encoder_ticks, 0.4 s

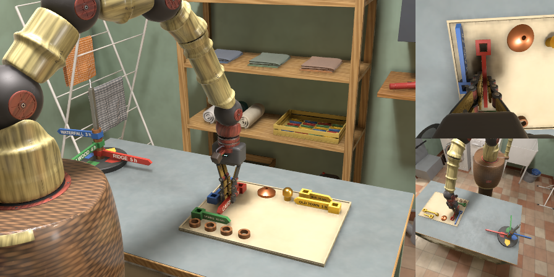R joints 35 46 36 70 0 28 -18, 545 -354 851, 0 0 -100, -29 -96 0, 9. Torso joints 402. Base. Camera -784 -541 1619, 90 17 -39, 17 -99 -4
2442,2576,2455,2841,2052,2368,1844,9,402,0,0,2048

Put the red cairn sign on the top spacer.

2442,2551,2455,2857,2052,2377,1845,0,402,0,0,2048
